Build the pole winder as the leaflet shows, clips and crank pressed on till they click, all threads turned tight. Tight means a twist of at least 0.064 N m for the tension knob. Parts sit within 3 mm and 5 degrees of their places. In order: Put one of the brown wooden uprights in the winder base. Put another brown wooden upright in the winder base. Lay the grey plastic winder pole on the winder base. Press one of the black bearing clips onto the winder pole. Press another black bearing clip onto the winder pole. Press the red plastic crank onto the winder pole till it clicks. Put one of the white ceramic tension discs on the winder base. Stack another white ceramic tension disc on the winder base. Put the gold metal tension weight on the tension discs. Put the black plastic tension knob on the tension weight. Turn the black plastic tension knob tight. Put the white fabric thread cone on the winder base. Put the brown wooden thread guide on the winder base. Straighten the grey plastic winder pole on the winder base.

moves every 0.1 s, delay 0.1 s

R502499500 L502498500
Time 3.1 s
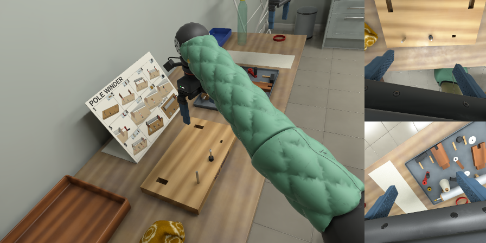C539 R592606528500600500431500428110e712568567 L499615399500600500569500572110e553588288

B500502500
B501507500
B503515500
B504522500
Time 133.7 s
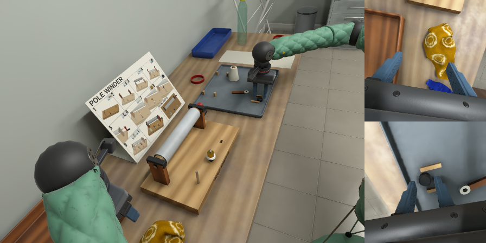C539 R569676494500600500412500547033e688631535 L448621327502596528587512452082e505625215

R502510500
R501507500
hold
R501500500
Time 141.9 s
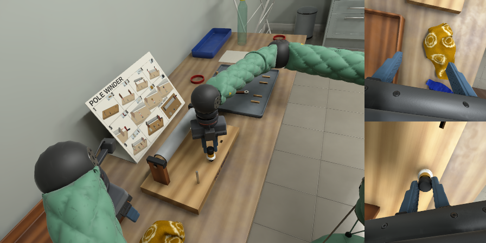C539 R503662403500600499599500488024e588624496 L448621327502596528587512452082e505624215

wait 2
R501499500500500500500
hold
R501499500500500500510
R501499500500500500509
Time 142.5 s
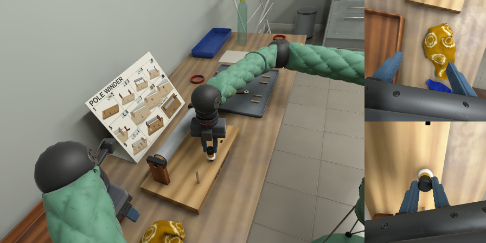C539 R503662403500600499598500479024e588624496 L448621327502596528587512452082e505624215

R501500500500496500500
R502499500500478500500
R502498500500459500500
R501498500500450500500
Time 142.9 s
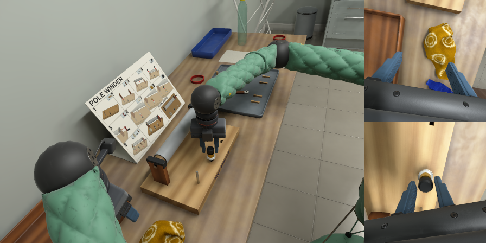C539 R503662403500600500600500500033e588624496 L448621327502596528587512452082e505624215

R501498500500447500500
R502498500500448501500
R502498500500447501500
R501499500500448500500
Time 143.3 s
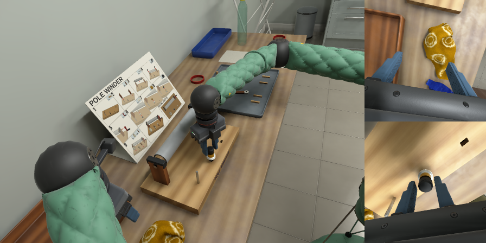C539 R503662403500600500571500571033e588623496 L448621327502596528587512452082e505624215

R501499500500447500500
R501498500500448500500
R502498500500448500500
R502498499500447500500
